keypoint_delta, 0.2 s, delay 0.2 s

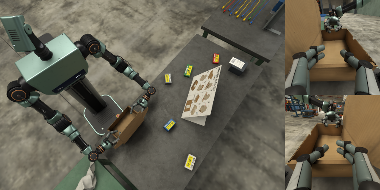R -260 1205 218, 65 24 72, 76 -12 -64, 20, tips 0 -19 145, 12 17 146, -12 18 147. L -137 1205 366, -60 24 -76, -76 11 64, 39, tips 0 29 146, 12 -27 147, -12 -28 147. Base. Camera 2093, -5 91 40, 100 6 0

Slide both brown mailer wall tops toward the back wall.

R486465499452511539545502458t500470500i500530500m500533498 L498469510498503502505501497t500500500i500500500m500500500 B500500500
